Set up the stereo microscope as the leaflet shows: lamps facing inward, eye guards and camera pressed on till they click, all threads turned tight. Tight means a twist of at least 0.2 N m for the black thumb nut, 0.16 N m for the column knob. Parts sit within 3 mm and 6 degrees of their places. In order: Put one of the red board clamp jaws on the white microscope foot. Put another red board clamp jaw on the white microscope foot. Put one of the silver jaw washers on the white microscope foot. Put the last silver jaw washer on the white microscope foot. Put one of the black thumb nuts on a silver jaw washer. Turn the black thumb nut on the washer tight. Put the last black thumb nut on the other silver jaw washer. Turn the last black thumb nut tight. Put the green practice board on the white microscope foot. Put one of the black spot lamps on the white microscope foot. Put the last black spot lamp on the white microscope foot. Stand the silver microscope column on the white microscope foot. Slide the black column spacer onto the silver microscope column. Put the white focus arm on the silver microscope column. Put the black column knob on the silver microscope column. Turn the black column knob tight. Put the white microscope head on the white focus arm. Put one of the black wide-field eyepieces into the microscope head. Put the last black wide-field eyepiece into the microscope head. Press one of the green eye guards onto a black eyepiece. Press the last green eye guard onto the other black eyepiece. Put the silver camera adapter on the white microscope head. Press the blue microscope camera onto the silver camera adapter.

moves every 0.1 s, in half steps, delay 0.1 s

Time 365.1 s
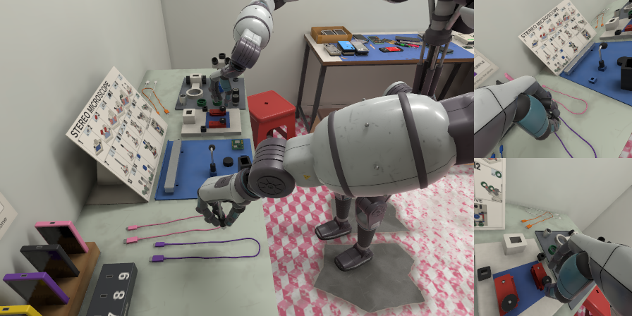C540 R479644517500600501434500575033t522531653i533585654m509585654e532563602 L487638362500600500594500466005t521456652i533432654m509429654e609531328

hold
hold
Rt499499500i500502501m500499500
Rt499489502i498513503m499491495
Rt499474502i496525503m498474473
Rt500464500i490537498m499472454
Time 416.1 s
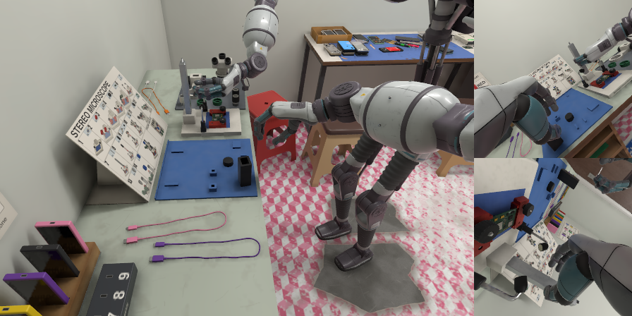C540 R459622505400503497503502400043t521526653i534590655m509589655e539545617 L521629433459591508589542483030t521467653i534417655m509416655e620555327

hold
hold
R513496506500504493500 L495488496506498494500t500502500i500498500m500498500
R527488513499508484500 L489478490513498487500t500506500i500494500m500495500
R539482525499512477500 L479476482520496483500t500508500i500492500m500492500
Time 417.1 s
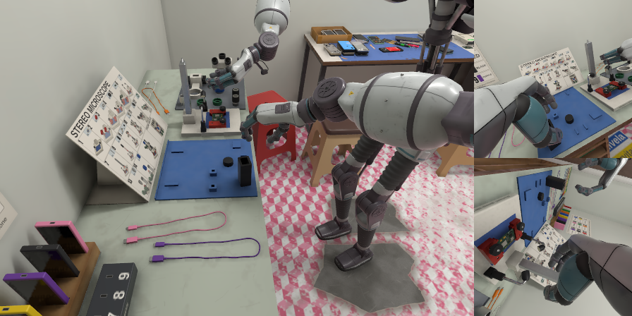C540 R472619518408536513487502401043t521526653i534590655m509589655e552536630 L512625426478592532597523499046t521475653i534409655m509408655e621545325

R514494562494518468500 L469506470530488483500
R508492564493516467500 L468508473529488486500e496488500
R501498565493516467500e554486537 L471516473529488486500
R496498564491518468500e551492532 L471516473529488489500
R492504565491518468500 L479522478526488488500
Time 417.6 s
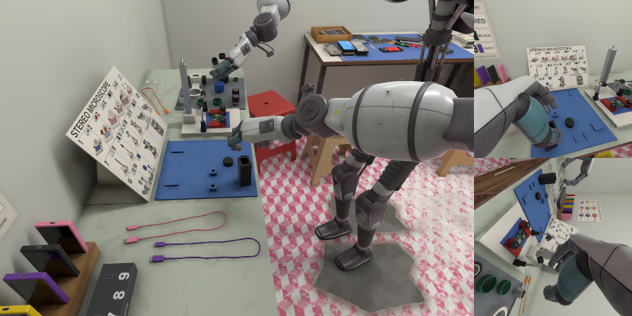C540 R475619534423560522474501404043t521526653i534590655m509589655e563531638 L505627421485584552599509513046t521475653i534409655m509408655e620542325

R486500564490516469500 L482518483523490492500
R483502563487516468500 L491518489517492494500
R480504565487518468500 L497516495511494495500
R474506564488518470500 L498508497506494498500
R471510562486516471500 L500506500504496500500
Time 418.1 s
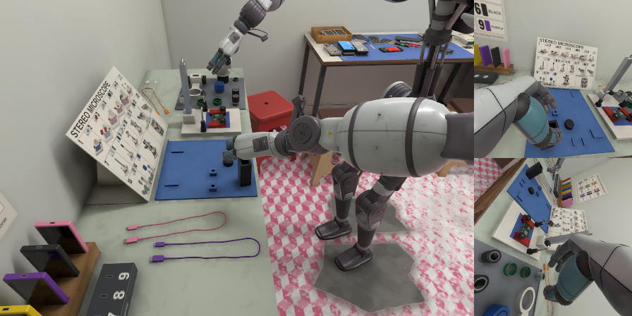C540 R472620551447581524460501409043t521526653i534590655m509589655e573530644 L502631418486575565598500521046t521475653i534409655m509408655e619545325

R464510559485516469500 L500504500
R460510556483516470500
R454512551483516470500
R449516547483518470500
R442516535482518471500
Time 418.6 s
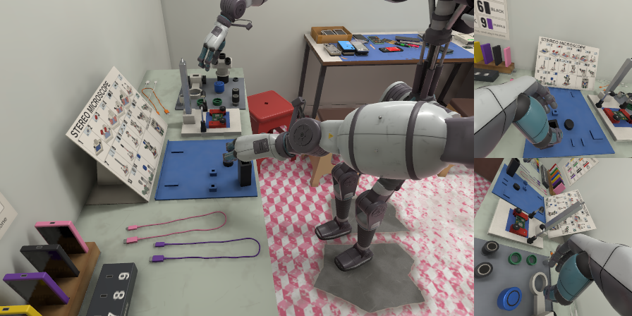C540 R463624566473595517447500415043t521526653i534590655m509589655e572529644 L502632418486574565598499522046t521475653i534409655m509408655e620547325

R439518527481516474500e445490469
R442514513483514477500
R448510505485512481500
R464510499489510486500
R473508498492508491500
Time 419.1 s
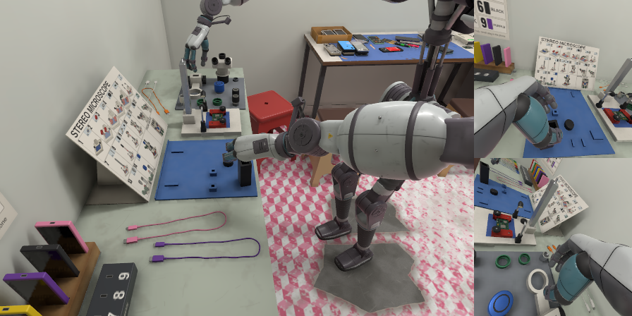C540 R449628570496600504437500422043t521526653i534590655m509589655e559527636 L502632418485574565598499522046t521475653i534409655m509408655e620547325

R485504498494506494500
R492502498
hold
R497500499500500500500
hold
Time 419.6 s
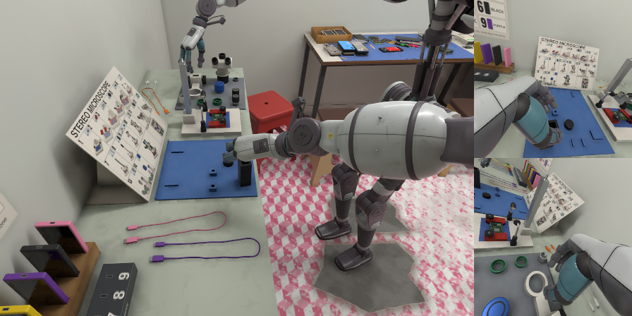C540 R446629569500600500434500425043t521526653i534590655m509589655e554528633 L502632418486574565598499522046t521475653i534409655m509408655e620547325

hold
L500522500
L500544500
L502554499
L500550496
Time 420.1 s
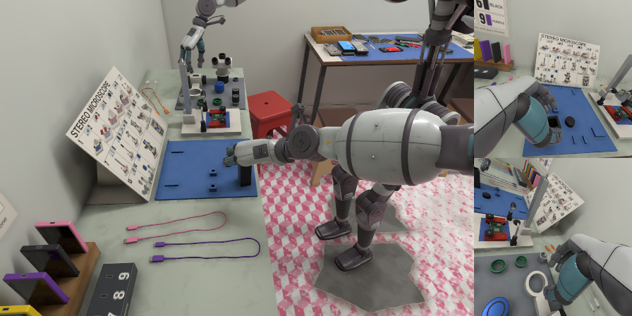C540 R446629569500600500434500425043t521526653i534590655m509589655e554528632 L502638418486574566598499522046t521475653i534409655m509408655e620550326

R500498500 L499544498
L500536500
L501520502
hold
hold
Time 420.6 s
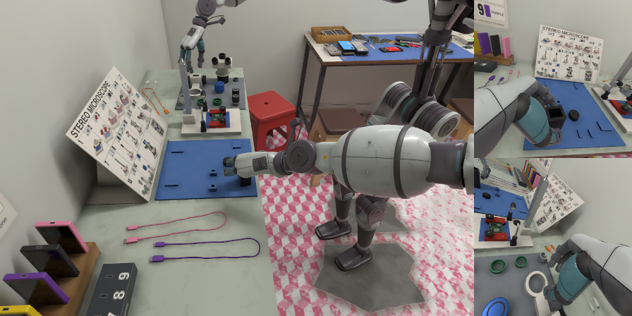C540 R446629569500600500434500425043t521526653i534590655m509589655e554528633 L502647418486574566598499522046t521475653i534409655m509408655e620558328

hold
Lt500498500i500502500m500502499
Lt500495500i500505500m500506499
Lm500505500
Lt500496500i500505500m500504500
Lt500497500i500505500m500504500
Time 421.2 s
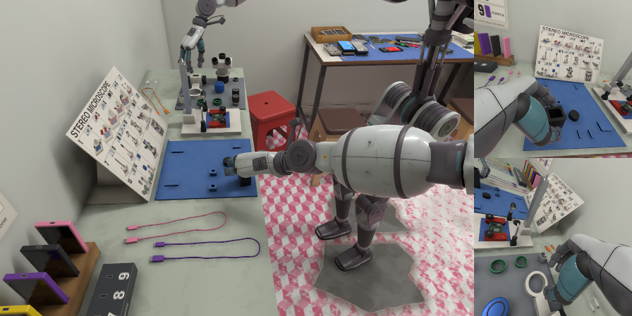C540 R446629569500600500434500425043t521526653i534590655m509589655e554528633 L502646418486574566598499522037t521471653i534413655m509413654e620558328

Lt500497500i500505500m500505500
Lt500501500i499500500
Lt500497499i500502499m500501499
Lt501489498i499505499m500503499
Lt502482496i499508498m500506497
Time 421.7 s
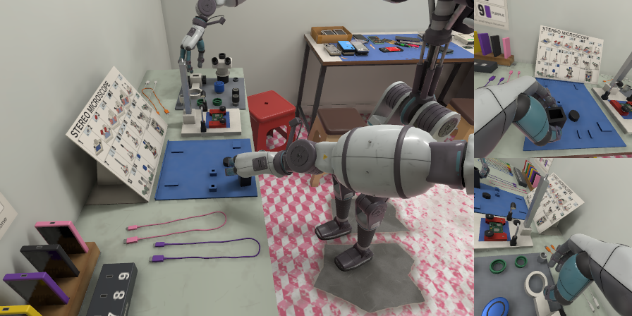C540 R446629569500600500434500425043t521526653i534590655m509589655e554528633 L502647418485574566598500522033t521469653i534417654m509416654e620558328

Lt502482496i499509498m500507497
L500492500t501482496i499510498m500509497
L498482501
L490464511500502500500e483468499
L481450526e468460502
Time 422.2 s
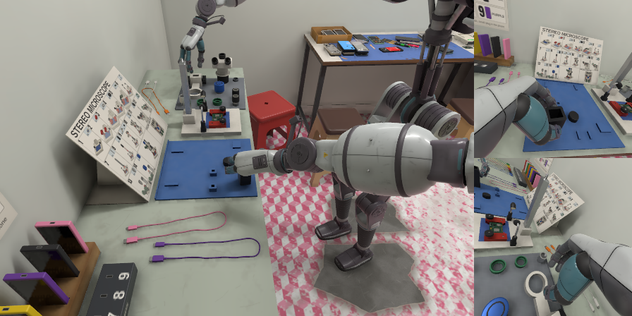C540 R446629569500600500434500425043t521526653i534590655m509589655e554528633 L502644418486574566598499522031t521468653i534417655m509416654e620557328

L467432549500504500500e453458509
L462430562499504498500e441460516
L453420568498504501500e436456522
L454426572500504500500e433456526
L454428572500506500500e431458530
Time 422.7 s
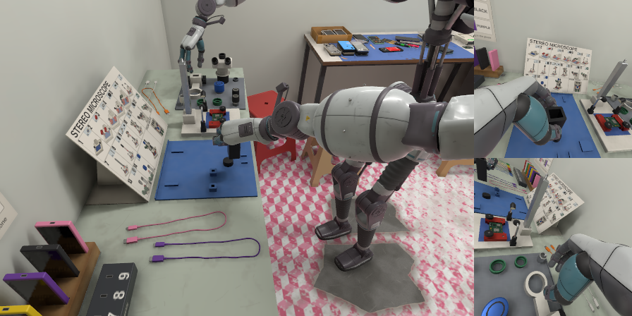C540 R446629569500600500434500425043t521526653i534590655m509589655e554528633 L492626432487574566598500519031t521468653i534417655m509416654e608547331

L454426572e431456532
L452426573500504500500e433456536
L450428574500504500500e433456543
L450430574500504500500e435452546
L452432573498504501500t503482495
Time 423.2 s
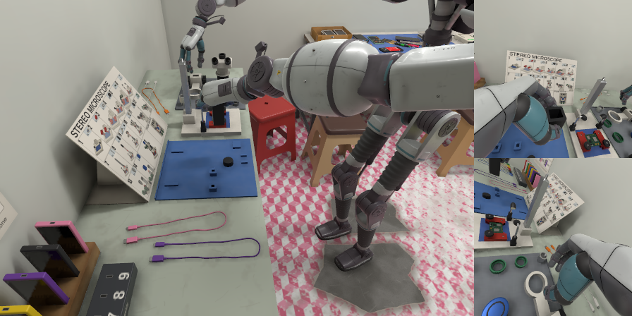C540 R446629569500600500434500425043t521526653i534590655m509589655e554528632 L478605454491574567599499515031t521468653i534417655m509416654e586532342

L453434575498504501500
L450432574500504500500e438450556
L450432577500504500500e439446560
L450434577500504500500e442448565
L450438577500504500500e446454568
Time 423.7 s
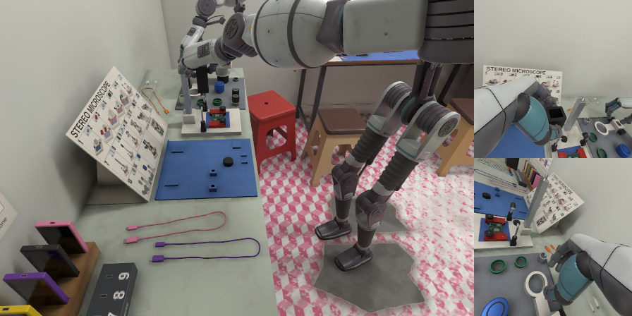C540 R446629569500600500434500425043t521526653i534590655m509589655e554528632 L466590472494574566599499511031t522468653i534417655m509416654e573522354

L448434578499504503500e448454571
L448440578499504503500e450460574
L448446578500504500500e452468578
L452454573e459478574
L458470565501502502500e465488565
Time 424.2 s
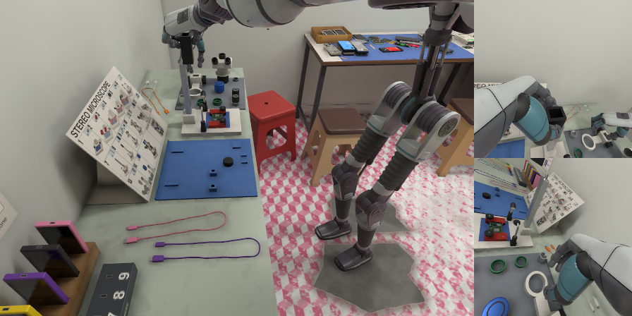C540 R446629569500600500434500425043t521526653i534590655m509589655e554528633 L453574493497574567600499506031t522468653i534417655m509416654e559510374

L468490547
L477502531
L488508515500500500500
L493506507
L497504502
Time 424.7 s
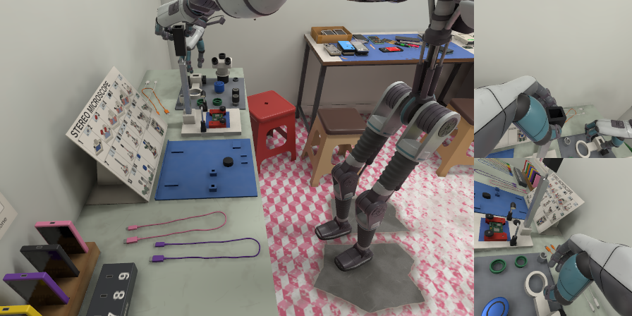C540 R446629569500600500434500425043t521526653i534590655m509589655e554528632 L446573503497574567600499505031t522468653i534417655m509416654e553510386

L501502502
hold
hold
L501508497501498502500
L500514496503498501500
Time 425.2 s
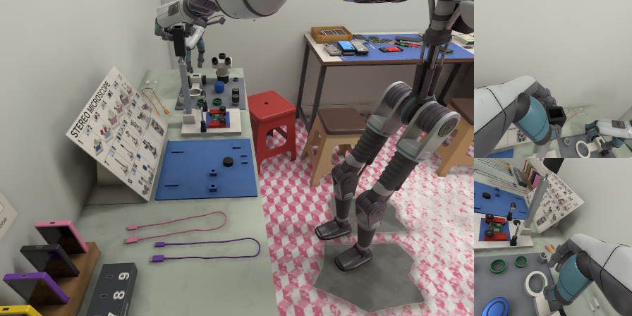C540 R446629569500600500434500425043t521526653i534590655m509589655e554528632 L446574503496574567600500506031t522468653i534417655m509416654e553511386

L501514497
L501508497503498501500
L502510499
L500518500500500500500
L500520500
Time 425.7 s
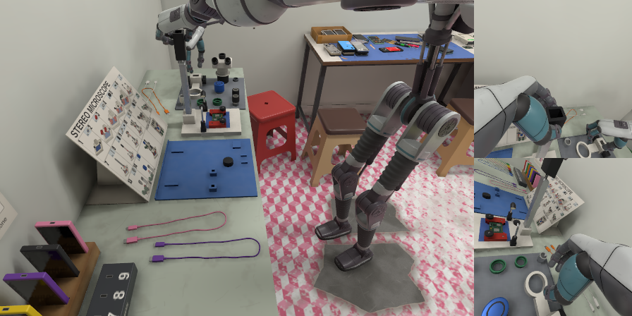C540 R446629569500600500434500425043t521526653i534590655m509589655e554528632 L446577502496573568600500507031t522468653i534417655m509416654e553513385

L500520500e498506504
L500522500e497506502
L500518500
L502516499
hold
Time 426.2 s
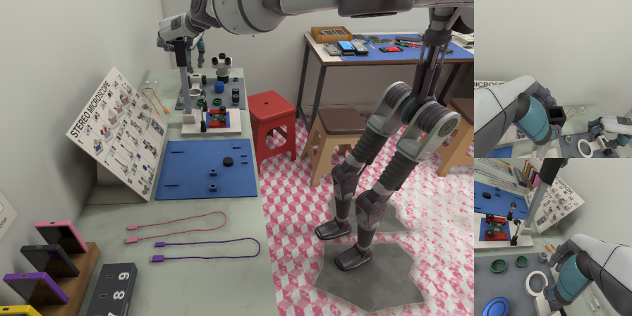C540 R446629569500600500434500425043t521526653i534590655m509589655e554529633 L446583503496573568600500506031t522468653i534417655m509416654e552517386

hold
hold
L500528500
L499554498
L499572498e494546506
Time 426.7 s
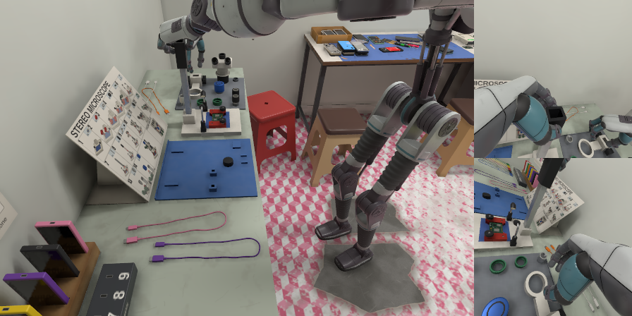C540 R446629569500600500434500425043t521526653i534590655m509589655e554528633 L447587503496573568600500506031t522468653i534417655m509416654e552518386

L497566499e497542507
L500564500e498544508
L503568501e497550507
L501568502e499552506
L500568500e500554507
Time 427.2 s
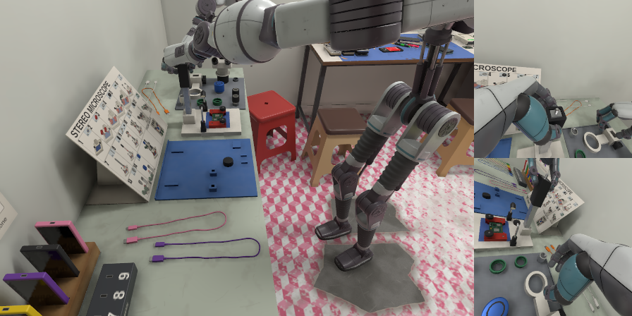C540 R446629569500600500434500425043t521526653i534590655m509589655e554528633 L447605503496573568600499506031t522468653i534417655m509416654e551530388

L499566498e501550509
L499566498
L500568500
L500566500
L499560498
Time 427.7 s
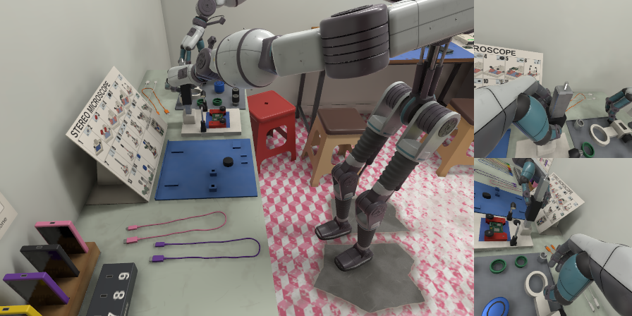C540 R446629569500600500434500425043t521526653i534590655m509589655e554528633 L446624503496573568600499506031t522468653i534417655m509416654e551546391

L502552499e502536511
L500536500
L500522500
hold
hold
